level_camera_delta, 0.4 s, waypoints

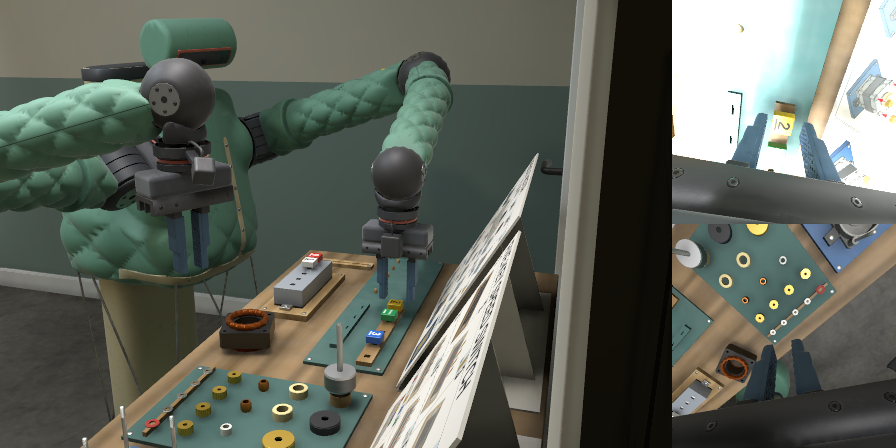R -190 293 828, 0 100 0, -76 0 -65, 18. L 98 450 1092, 0 100 0, 94 0 -35, 37. Camera 491, 0 29 96, 100 1 0

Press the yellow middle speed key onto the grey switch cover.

R500500500 L499517498500498500500
